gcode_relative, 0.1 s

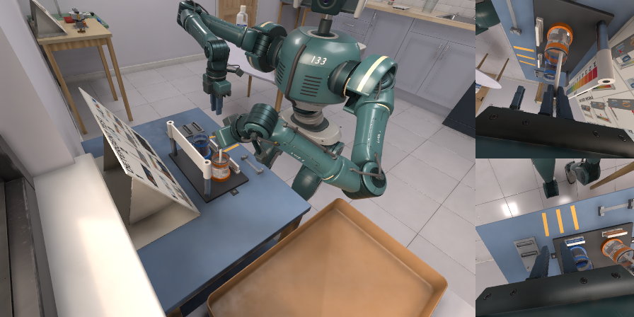R 336 -173 146, 0 0 -100, 9 100 0, 22. L 466 12 178, -7 -71 -70, 100 -9 0, 7. Base. Camera 818 429 599, -53 -52 -67, -74 67 7

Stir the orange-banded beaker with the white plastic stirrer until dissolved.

T2 G91 G1 X-4.0 Y-12.2 Z0.5 A0.0 B0.0 C0.0 S0.0
